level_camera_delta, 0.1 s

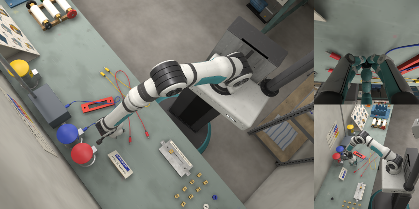R -8 1283 316, 20 95 23, 6 -25 97, 22, tips 0 -16 147, 15 -5 146, 12 15 151, 12 -17 93, -18 -8 151. Base. Camera 1323, 15 93 33, 99 -16 0

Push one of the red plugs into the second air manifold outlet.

R500489500500500500485i500500500m494495497r500500500l507504497 B500500500
